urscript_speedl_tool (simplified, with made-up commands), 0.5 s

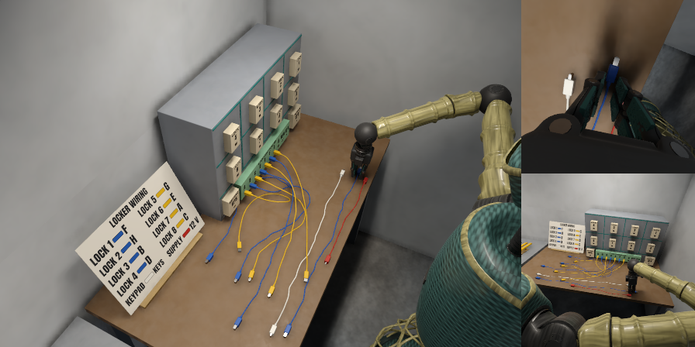R 415 1233 1247, 6 99 11, 90 -1 -43, 21. Base. Camera 1265, 0 71 71, 100 0 0

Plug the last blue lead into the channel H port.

speedl(in_tool([-0.003, 0.000, 0.018, 0.00, 0.00, 0.00]), a=5)
rq_move(207)
set_base([0.000, 0.000, 0.000])
